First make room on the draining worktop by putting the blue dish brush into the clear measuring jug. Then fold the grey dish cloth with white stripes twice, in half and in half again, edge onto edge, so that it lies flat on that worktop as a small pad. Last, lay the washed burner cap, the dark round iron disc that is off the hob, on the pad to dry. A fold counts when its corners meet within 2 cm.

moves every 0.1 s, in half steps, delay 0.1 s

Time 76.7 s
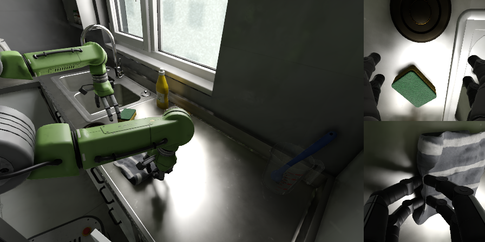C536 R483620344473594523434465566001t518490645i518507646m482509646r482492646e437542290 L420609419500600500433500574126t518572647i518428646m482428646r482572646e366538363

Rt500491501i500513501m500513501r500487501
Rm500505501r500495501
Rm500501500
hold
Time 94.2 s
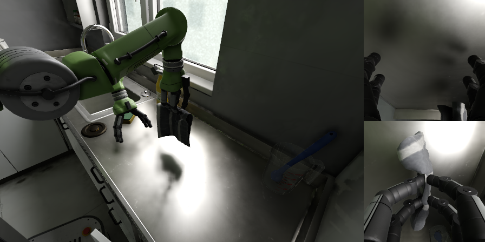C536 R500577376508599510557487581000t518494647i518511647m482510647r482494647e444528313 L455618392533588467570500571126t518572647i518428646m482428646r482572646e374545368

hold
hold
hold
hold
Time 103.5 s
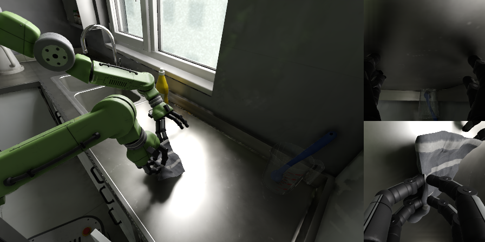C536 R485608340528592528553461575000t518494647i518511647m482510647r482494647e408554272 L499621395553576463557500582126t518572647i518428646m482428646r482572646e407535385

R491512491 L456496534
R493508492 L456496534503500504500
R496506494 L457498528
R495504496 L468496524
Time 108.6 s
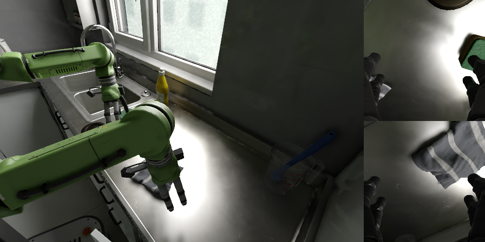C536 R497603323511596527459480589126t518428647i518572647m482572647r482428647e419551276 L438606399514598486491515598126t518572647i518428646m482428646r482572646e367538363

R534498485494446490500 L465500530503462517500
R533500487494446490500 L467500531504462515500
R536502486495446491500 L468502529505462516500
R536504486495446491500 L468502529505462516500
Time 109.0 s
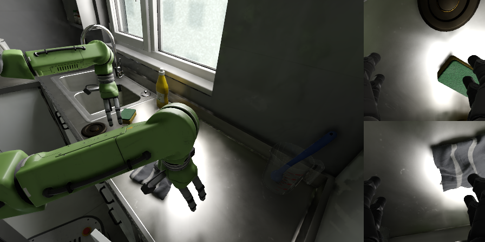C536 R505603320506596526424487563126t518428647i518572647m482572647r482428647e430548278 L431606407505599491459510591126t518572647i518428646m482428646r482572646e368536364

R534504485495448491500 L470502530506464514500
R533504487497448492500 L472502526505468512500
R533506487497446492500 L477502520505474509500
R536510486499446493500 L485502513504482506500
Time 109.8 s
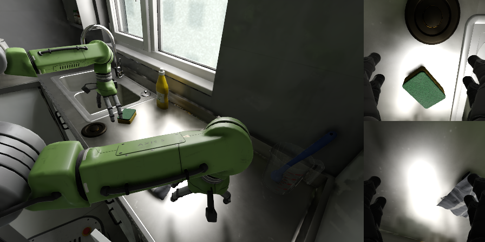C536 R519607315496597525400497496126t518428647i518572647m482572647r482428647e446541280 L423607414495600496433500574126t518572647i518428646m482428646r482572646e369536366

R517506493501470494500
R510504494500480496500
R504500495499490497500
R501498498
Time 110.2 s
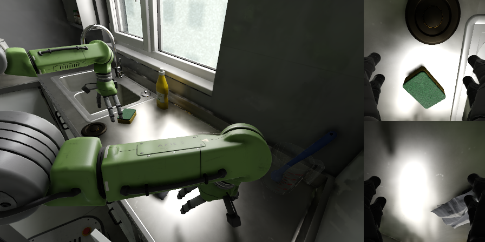C536 R523609313493597524404500472126t518428647i518572647m482572647r482428647e453538281 L423607414495600496433500574126t518572647i518428646m482428646r482572646e369536366

hold
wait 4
R497498501
hold
hold
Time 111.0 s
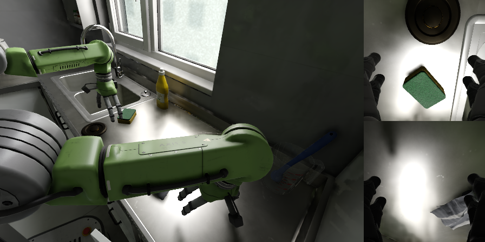C536 R523609313494597524404501472126t518428647i518572647m482572647r482428647e453538281 L423607414495600496433500574126t518572647i518428646m482428646r482572646e369536366

hold
R490498506499494497500t500506500i500495500m500495500r500505500
R480498513495488496500t500511500i500489500m500489500r500510500
R472500522490482493500t500511500i500489500m500489500r500511500
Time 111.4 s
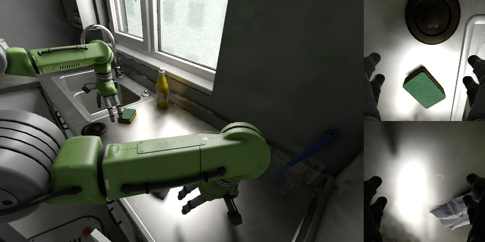C536 R522609314494597523405502469121t518432647i518568647m482569647r482432647e452538281 L423607414495600496433500574126t518572647i518428646m482428646r482572646e369536366

R464502527489478490500t500508499i500490499m500490499r500510499
R462504528489476490500t500506499i500490499m500490499r500510499
R462504528489474490500t500505500i500489500m500489500r500511500
R462506528487474491500t500506500i500495500m500495500r500505500
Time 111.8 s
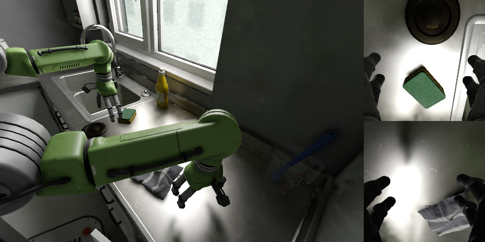C536 R516610319498599515411504455095t518443646i518554646m482554646r482446646e445541284 L423607414495600496433500574126t518572647i518428646m482428646r482572646e369536366

R461508530487476491500t500507500i500495500m500495500r500505500
R462510528487476494500t500506500i500499500m500499500r500501500
R462512528487474494500t500505501i500484500m500484500r500516500
R464512529487476494500t500498500i500498500m500498500r500502500
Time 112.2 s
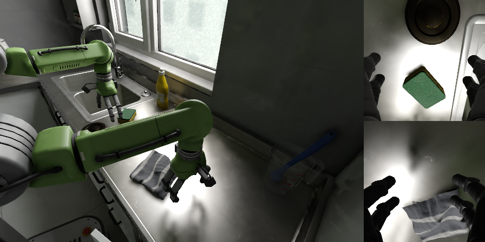C536 R507612326502600504423504437078t518452647i518546647m482546647r482454647e438544287 L423607414495600496433500574126t518572647i518428646m482428646r482572646e369536366

R464514527487478494500t500502500
R472510520491482496500m500505500r500495500
R480508514493486496500
R488504507496492498500
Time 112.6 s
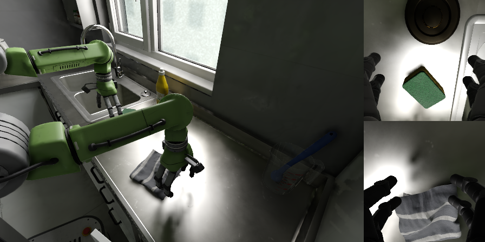C536 R502614331506600497432502427077t518453647i518546647m482546647r482454647e434545289 L423607414495600496433500574126t518572647i518428646m482428646r482572646e369536366

Re502492505
hold
hold
hold
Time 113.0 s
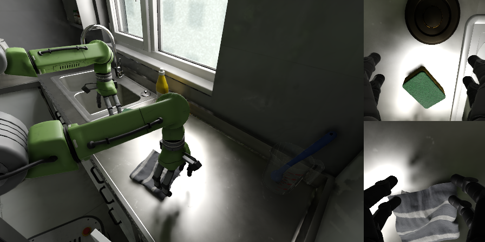C536 R501615331506600496433501426077t518453647i518546647m482546647r482454647e434544290 L423607414495600496433500574126t518572647i518428646m482428646r482572646e369536366

R501510498499500502500
R502524496496502503500
R502530496496502503500
R499530497496500503500
R499524497499500502500
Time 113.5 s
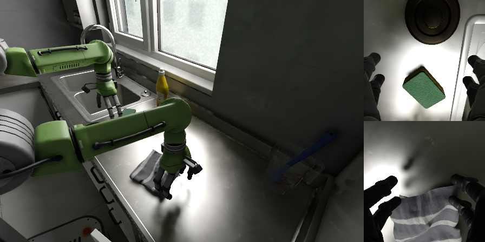C536 R502620331504600494433498426077t518453647i518546647m482546647r482454647e437544291 L423607414495600496433500574126t518572647i518428646m482428646r482572646e369536366

R498516499
R496510498
hold
hold
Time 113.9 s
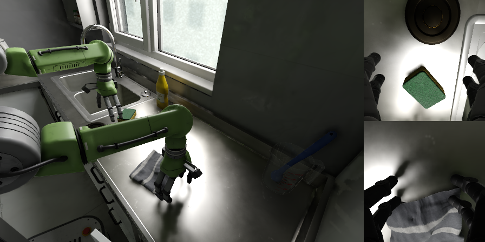C536 R501623330503600494433497426077t518453647i518546647m482547647r482454647e437544292 L423607414495600496433500574126t518572647i518428646m482428646r482572646e369536366

hold
R500502500t500497500i500503500m500503500r500497500
Rt500492500i500508500m500510500r500491500
R502502501t500487500i500513500m500517499r500484499
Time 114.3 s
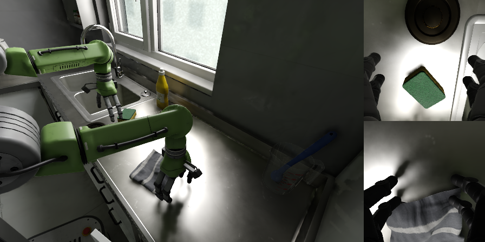C536 R502623331503600494433497426078t518453647i518547647m482547647r482453647e437544292 L423607414495600496433500574126t518572647i518428646m482428646r482572646e369536366

R502502501t500487500i500514500m500520499r500480499
R502502501m500516498r500483498
R503500504m500510499r500489499
R503500504m500504499r500501500
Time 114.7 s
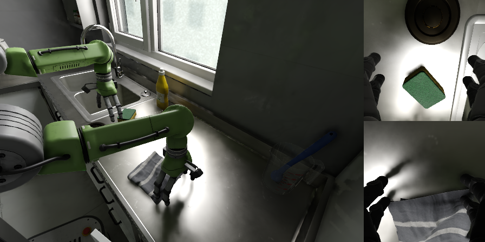C536 R502623331503600494432497426108t518438647i518562647m482568646r482433646e438543292 L423607414495600496433500574126t518572647i518428646m482428646r482572646e369536366

R503498504m500501500r500506501
R503498504m500497501r500507501
R503498504m500495501
R503500504m500494501
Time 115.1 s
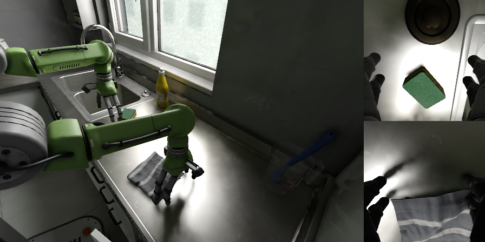C536 R503623332503600494433498426110t518437647i518563647m482572645r482435646e439543293 L423607414495600496433500574126t518572647i518428646m482428646r482572646e369536366

R503500504m500494501r500502500
R503500504m500494501
R503500504m500495501
R502500501m500496501
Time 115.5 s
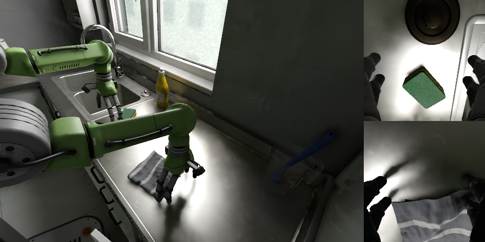C536 R504623333503600494432498426110t518437647i518563647m482565646r482438646e441542294 L423607414495600496433500574126t518572647i518428646m482428646r482572646e369536366

Rm500497501
hold
Rr500499501
R499498497t500502500i500498500m500496500r500503500
R498486499t500508500i500492500m500491500r500509500 L504498493499506497500
R498470499t500512500i500488500m500488500r500511500 L512498486498514495500
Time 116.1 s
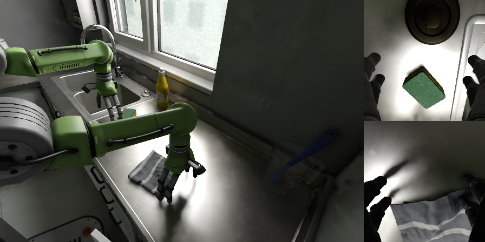C536 R504623333503600494433498426109t518438647i518563647m482562647r482438647e441542294 L423607414495600496433500574126t518572647i518428646m482428646r482572646e369536366

R498460499i500488500m500488500r500512500 L518498477497524492500
R496458498t500506500i500488500m500488500r500512500 L520496472496532489500
R490460497t500504500i500488500m500488500r500512500 L523496467495536487500
R483464498502498501500t500505500i500488500m500488500r500512500 L526496466495538484500
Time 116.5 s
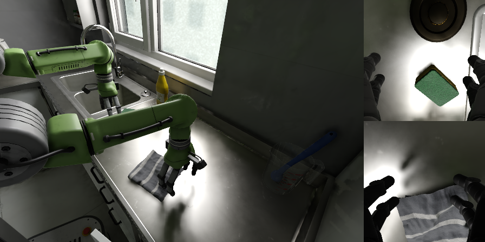C536 R504615333503600494433498426081t518450647i518547647m482546647r482454647e438542293 L428606410500600494448505585126t518572647i518428646m482428646r482572646e368536364

R475474497502496501500t500507500i500488500m500488500r500512500 L526498466495540484500
R470484498502496501500t500509500i500488500m500488500r500512500 L527498467496540485500
R468494498502496501500t500509500i500488500m500488500r500512500 L527500467496538485500
R466498497504496502500t500511500i500489500m500494500r500510500 L529500468497538483500
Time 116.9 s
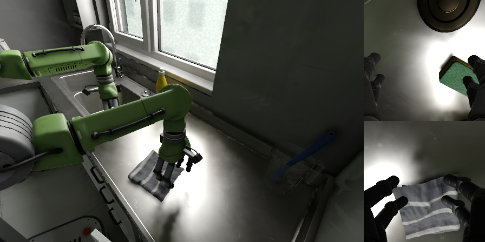C536 R500611333503600495434499425061t518457647i518534647m482533647r482467647e435543291 L433606404508599490472512595126t518572647i518428646m482428646r482572646e367537363

R466500497504496502500t500512500i500495500m500495500r500505500 L527500467500536482500
R466500497504496500500t500512500i500496500m500496500r500503500 L527498467500536482500
R466500497503496499500t500504499i500492498m500492498r500508498 L526500466500538482500
R466500497502496501500t500514496i500476492m500476492r500523492 L527502467502538483500
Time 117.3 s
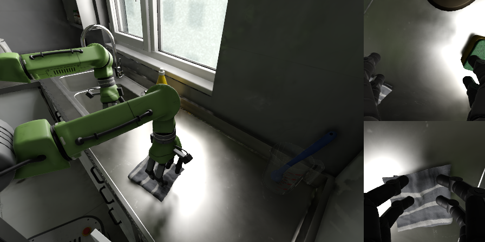C536 R493611333503600498436500423037t518472647i518525647m482525647r482476647e429545288 L439606397516598486500514599126t518572647i518428646m482428646r482572646e366539361

R467500499504496502500t500502500i500499500m500499500r500501500 L527502467503538481500
R466502497504496502500t500512497i500490496m500489496r500510496 L527504467503536481500
R466500497504496500500t500497502i500512504m500512504r500488504 L527504467503536479500
R466500497504496500500 L526506466505536480500
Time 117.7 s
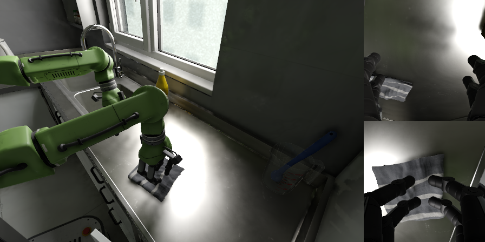C536 R486611333503600500438502421017t518481645i518513644m482514644r482487644e424547285 L446607390524595482528511595126t518572647i518428646m482428646r482572646e365540361

R465500498504496502500 L526508466505536480500
R468500498502496501500 L527512467503532479500
R470500498502496501500 L530532470499522479500
R472500498502496501500 L529550472494512481500
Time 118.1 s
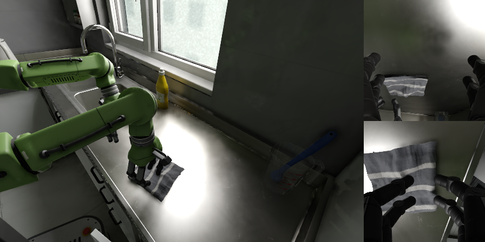C536 R479611332503600503441504419029t518478647i518522647m482523647r482478647e418548280 L453610382533591477554501584126t518572647i518428646m482428646r482572646e365543360

R483500498 L523552480492504485500
L518542486495500488500
L508524493
hold
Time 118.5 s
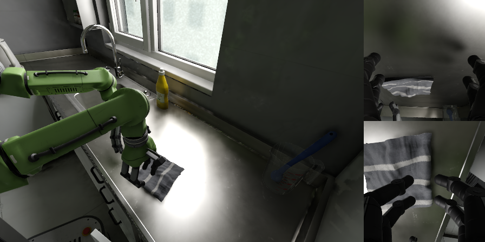C536 R476611332502600503442504418029t518477647i518522647m482523647r482477647e416549279 L458619378541587472557500582126t518572647i518428646m482428646r482572646e366546361

hold
hold
R497518496506500496500
R496536494510500494500
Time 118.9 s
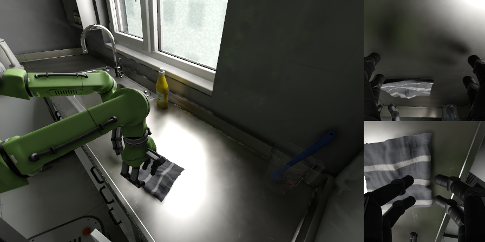C536 R476611332502600504442504418029t518477647i518523647m482523647r482477647e416549279 L458620378541587472557500582126t518572647i518428646m482428646r482572646e366546361

R497546492508500493500
R498544495507500495500
R499538497
R499528497
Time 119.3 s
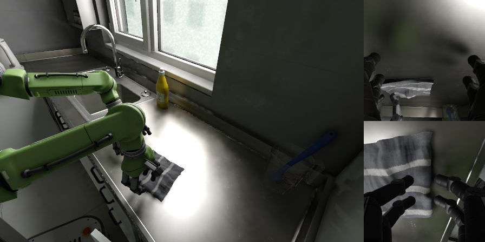C536 R476620332506599509443511419029t518477647i518523647m482523647r482477647e413551276 L458620378541587472557500582126t518572647i518428646m482428646r482572646e366546361

hold
R498504499
Ri500501500
hold
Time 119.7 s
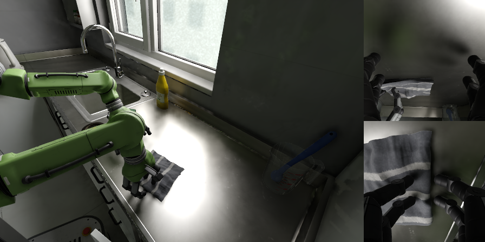C536 R476623332506599510443511419029t518477647i518522647m482523647r482477647e413551276 L458620378541587472557500582126t518572647i518428646m482428646r482572646e366546361

Rt500503500i500497500m500497500r500503500
Rt500506500i500496500m500495500r500505500
R498504499i500495500r500505500
Rt500506500i500496500m500495500r500505500
Rt500506500i500496501m500496501r500505500
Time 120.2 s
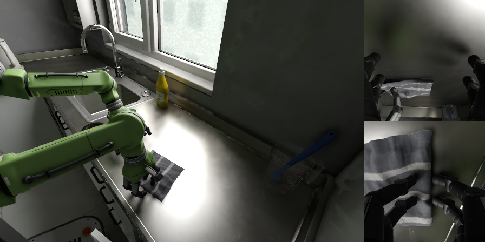C536 R476623332506599510443511419019t518483647i518518646m482518646r482482647e413551277 L458620378541587472557500582126t518572647i518428646m482428646r482572646e366546361

Rt500506500i500496501m500496501r500505500
Rt500506500i500496501m500496501r500506500
Rt500506500i500495500m500495500r500506500
Rt500506500i500494500m500494500r500506500
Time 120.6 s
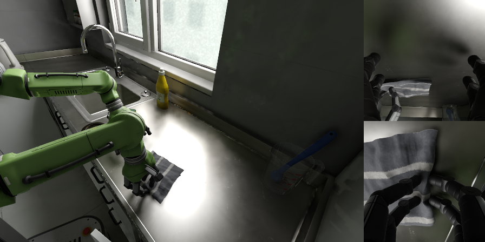C536 R476623332506599510443511419010t518489647i518514647m482514647r482487647e413551277 L458620378541587472557500582126t518572647i518428646m482428646r482572646e366546361

Rt500507499m500494499r500506499
Rt500502498i500498499m500493499r500506499
Rt500502498m500493499r500506499
Rr500507499
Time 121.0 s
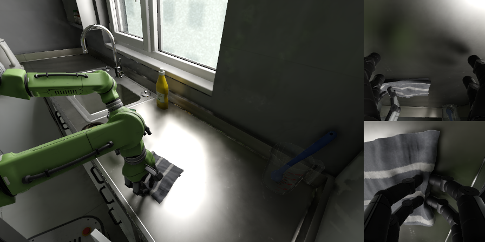C536 R476623332507599510443512419008t518491648i518514648m482510647r482491647e413551277 L458620378541587472557500582126t518572647i518428646m482428646r482572646e366546361

Rt500505498i500495498m500495497r500505497
Rt500509496i500488495m500488494r500511494
R496502498t500513494i500482492m500482491r500517491
R498488499501500498500t500514494i500481492m500481491r500519491
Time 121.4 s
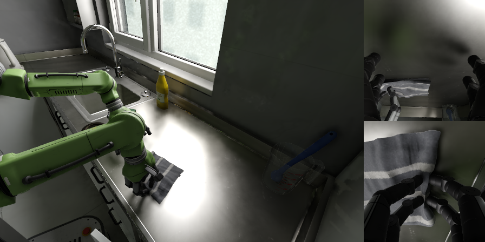C536 R476623332506599510443512419007t518491647i518514647m482510647r482492647e413551276 L458620378541587472557500582126t518572647i518428646m482428646r482572646e366546361

R499472502504500497500
R503458508505500498500t500510495
R507450512505500498500
R513450520505500498500
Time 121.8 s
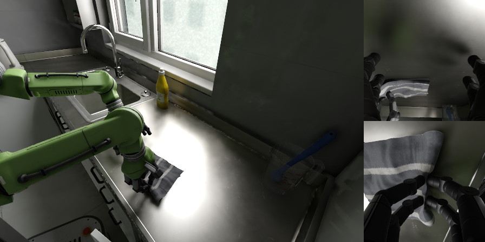C536 R476619333507599512443514419001t518495646i518511646m482509647r482492647e412551276 L458620378541587472557500582126t518572647i518428646m482428646r482572646e366546361

R519452525505500498500
R523452531505498498500
R524454534506498501500
R524458536506500501500
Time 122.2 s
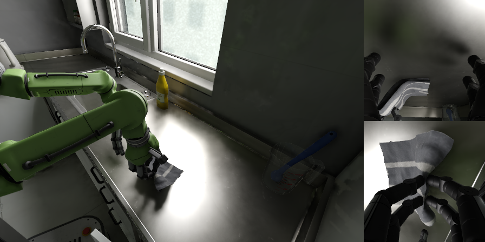C536 R481607339509598516444518420001t518495646i518511646m482509647r482492647e417549280 L458620378541587472557500582126t518572647i518428646m482428646r482572646e366546361

R525460535506500501500r500518491
R524462534505498503500
R524462534505498503500
R522468528504500502500
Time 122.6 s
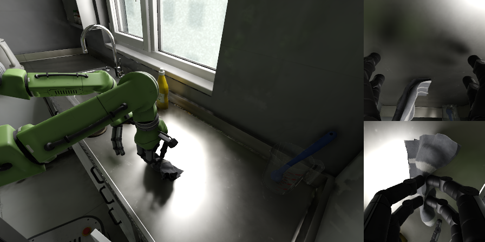C536 R485600345507598520444521420001t518495646i518511646m482509647r482492647e422547284 L458620378541587472557500582126t518572647i518428646m482428646r482572646e366546361

R517474524504500502500
R509484513
hold
hold
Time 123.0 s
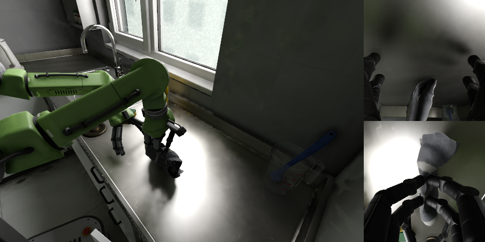C536 R489595351506597522444522420001t518495646i518511646m482509647r482492647e427545288 L458620378541587472557500582126t518572647i518428646m482428646r482572646e366546361

hold
hold
hold
R499500497
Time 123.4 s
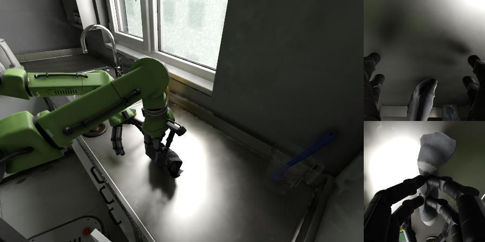C536 R489595351506597522444522420001t518495646i518511646m482509647r482492647e427545288 L458620378541587472557500582126t518572647i518428646m482428646r482572646e366546361

hold
hold
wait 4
R495500497501504498500
R491500496501508498500
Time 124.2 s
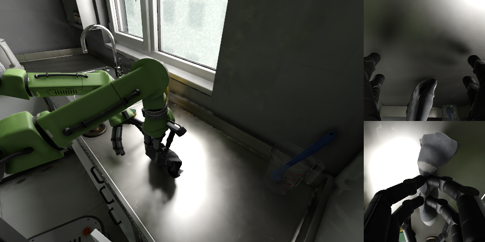C536 R489595350506597522444522420001t518495646i518511646m482509647r482492647e427545288 L458620378541587472557500582126t518572647i518428646m482428646r482572646e366546361

R488498492503510499500
R488496492503512499500
R487498491504512497500
R486500493502512496500
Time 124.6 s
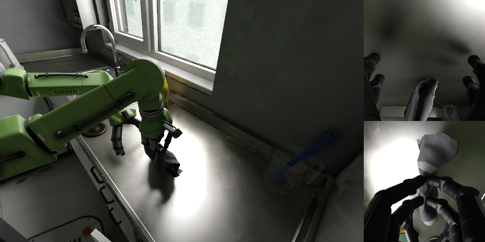C536 R487595349509597523438523425001t518495646i518511646m482509647r482492647e423546285 L458620378541587472557500582126t518572647i518428646m482428646r482572646e366546361

R487500494501512498500
R487500496503512499500
R487500496503512499500
R486500493501510498500
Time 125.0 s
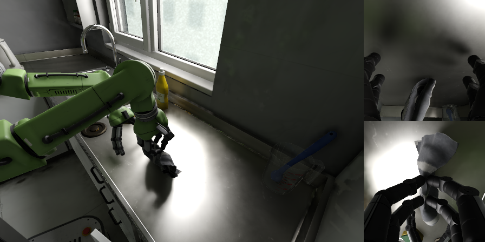C536 R485595348512596524433525431000t518494646i518511646m482509647r482492647e420547283 L458620378541587472557500582126t518572647i518428646m482428646r482572646e366546361

R487498494502510496500
R487498496504512497500
R487500496503512499500
R488500497501508498500
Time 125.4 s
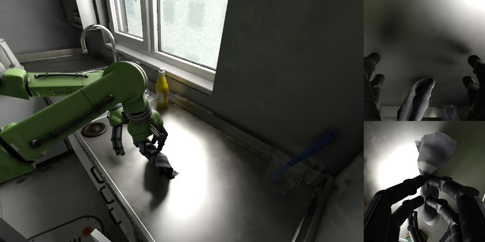C536 R482595347516596524427528438000t518494646i518511646m482509647r482492647e416548280 L458620378541587472557500582126t518572647i518428646m482428646r482572646e366546361

R493500496501504498500
hold
hold
hold
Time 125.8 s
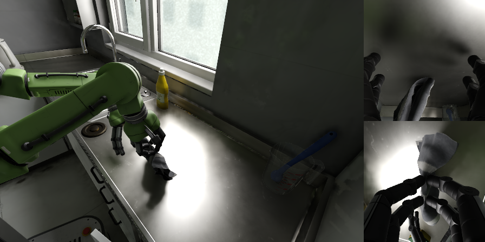C536 R481595347517596524425529440000t518494646i518511646m482509647r482492647e415549280 L458620378541587472557500582126t518572647i518428646m482428646r482572646e366546361

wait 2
R486510488501502494500
R474522481503502488500
R464532473505502485500
R463536471506502483500
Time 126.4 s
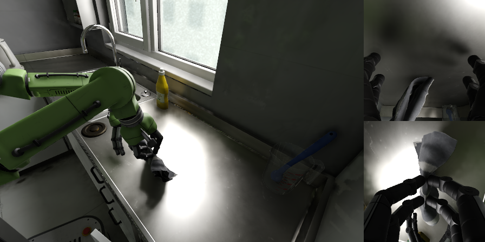C536 R479598345522594525426533441000t518494646i518511646m482509647r482492647e409550273 L458620378541587472557500582126t518572647i518428646m482428646r482572646e366546361

R463540471505502485500
R467544473503502488500
R469548476504502491500
R471548477504502493500
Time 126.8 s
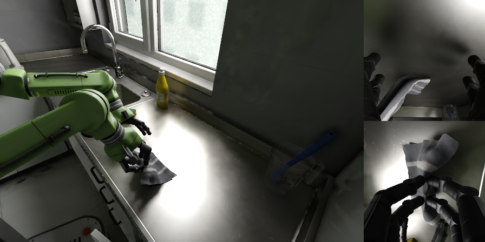C536 R472606339531591527429541443000t518494646i518511646m482509647r482492647e401552265 L458620378541587472557500582126t518572647i518428646m482428646r482572646e366546361

R473548478503500495500
R476546481504500495500
R477540482
R481530484
